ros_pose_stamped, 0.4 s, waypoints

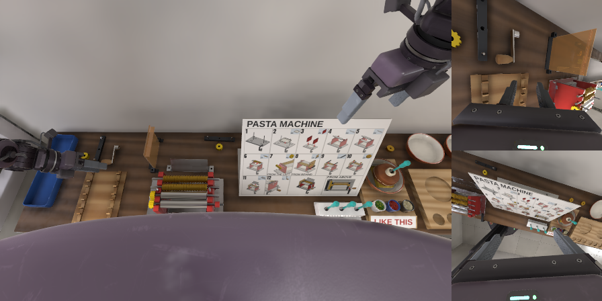R 377 -276 437, 0 0 -100, 34 -94 0, 110. L 400 433 81, 18 -57 -80, -1 -82 58, 40. Base. Head 0 63. Camera 118 1 767, 45 0 -89, 0 -100 0
right_pose: {position: {x: 0.3766, y: -0.2762, z: 0.4375}, orientation: {x: 0.985, y: 0.174, z: -0.001, w: 0.000}}
right_gripper: {position: 0.1100}
left_pose: {position: {x: 0.4004, y: 0.4330, z: 0.0807}, orientation: {x: 0.949, y: 0.025, z: 0.086, w: 0.303}}
left_gripper: {position: 0.0399}
base: {forward: 0.0000, left: 0.0000, turn_left: 0.000}
head: {pan: -0.001, tilt: 1.099}

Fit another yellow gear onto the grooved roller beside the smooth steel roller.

right_pose: {position: {x: 0.3768, y: -0.2763, z: 0.4375}, orientation: {x: 0.985, y: 0.174, z: -0.001, w: -0.001}}
left_pose: {position: {x: 0.4540, y: 0.5218, z: 0.0724}, orientation: {x: 0.994, y: 0.003, z: 0.088, w: 0.064}}
base: {forward: 0.0001, left: 0.0000, turn_left: 0.000}
